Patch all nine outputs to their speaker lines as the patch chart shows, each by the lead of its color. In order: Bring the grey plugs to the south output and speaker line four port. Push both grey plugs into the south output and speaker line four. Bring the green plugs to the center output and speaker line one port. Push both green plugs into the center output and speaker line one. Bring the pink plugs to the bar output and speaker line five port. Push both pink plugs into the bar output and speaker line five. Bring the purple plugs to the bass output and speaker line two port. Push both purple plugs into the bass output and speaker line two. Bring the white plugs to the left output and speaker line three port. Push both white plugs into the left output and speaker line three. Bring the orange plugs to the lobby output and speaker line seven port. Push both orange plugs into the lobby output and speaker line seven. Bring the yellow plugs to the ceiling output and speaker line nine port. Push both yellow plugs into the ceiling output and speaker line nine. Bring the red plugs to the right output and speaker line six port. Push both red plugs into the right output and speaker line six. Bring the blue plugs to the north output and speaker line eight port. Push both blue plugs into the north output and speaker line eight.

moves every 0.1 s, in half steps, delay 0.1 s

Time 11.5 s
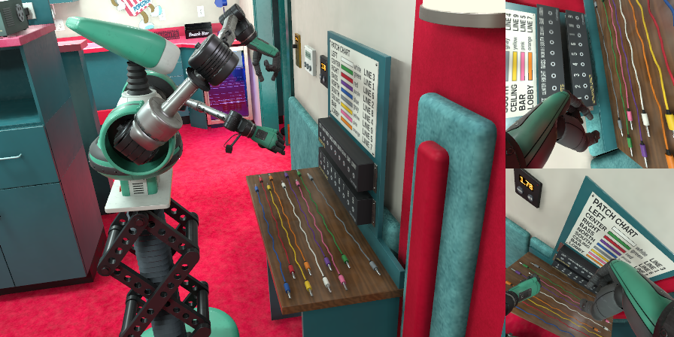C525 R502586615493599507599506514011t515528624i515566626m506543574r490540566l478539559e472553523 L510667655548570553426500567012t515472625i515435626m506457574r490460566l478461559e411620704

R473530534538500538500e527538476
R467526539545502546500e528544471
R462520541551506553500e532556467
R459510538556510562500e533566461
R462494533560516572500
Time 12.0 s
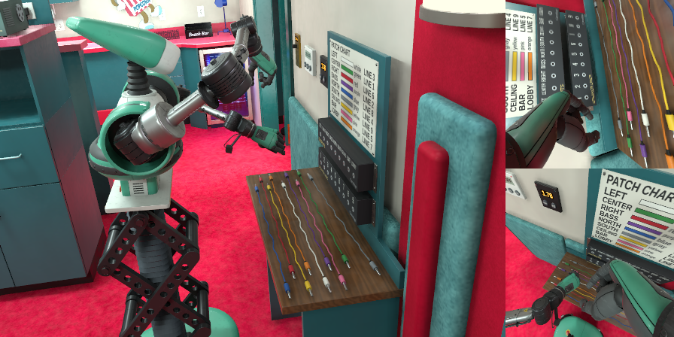C525 R493592626457579544590538520011t515528624i515566626m506543574r490540566l478539559e480566515 L510667655548570553426500567012t515472625i515435626m506457574r490460566l478461559e411620704

R473478526562520581500
R486462515564526590500
R507452499564532598500
R531448481563534604500
R558452463560538609500
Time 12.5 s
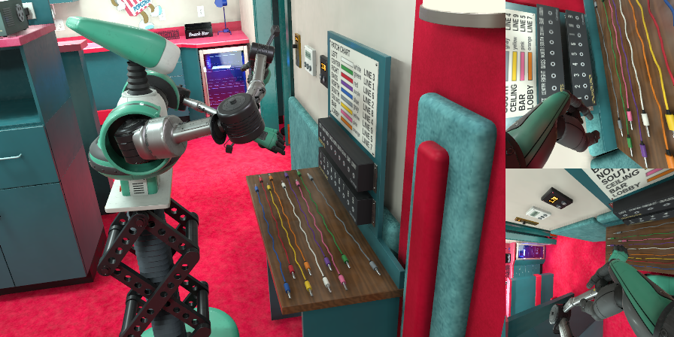C525 R489580632442495581547579539011t515528624i515566626m506543575r490540566l478539559e484591502 L511667655548570553426500567012t515472625i515435626m506457574r490460566l478461559e411620704

R585464442558540616500
R605484423557542618500
R619512405555542619500
R626542392552544619500
R624574380550546616500
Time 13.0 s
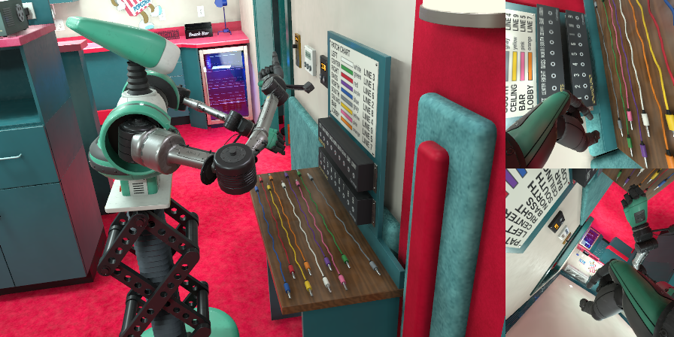C525 R518574612522429567484565574011t515528624i515566626m506543575r490540566l478539559e475614485 L511667655548570553426500567012t515472625i515435626m506457574r490460566l478461559e411620704

R611604372547546613500
R592628368544546610500
R569646369541548602500
R543654373537550595500
R516658378533550590500
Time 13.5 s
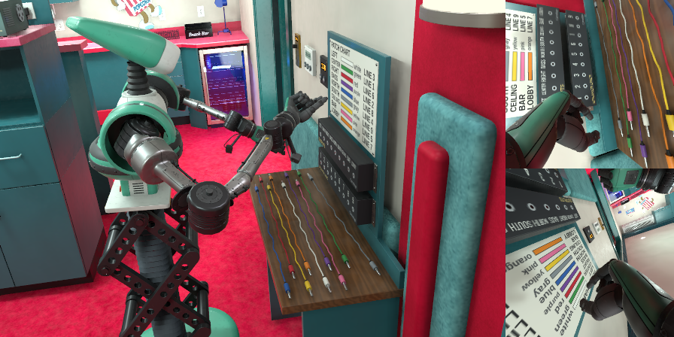C525 R545607576595475517484509598011t515528624i515566626m506543575r490540566l478539559e457627471 L511667655548570553426500567012t515472625i515435626m506457574r490460566l478461559e411620704

R494652386527550583500
R475642395522548574500
R461630406519544565500e452496472
R452614417514542556500e459496477
R449596428508538549500e466494482
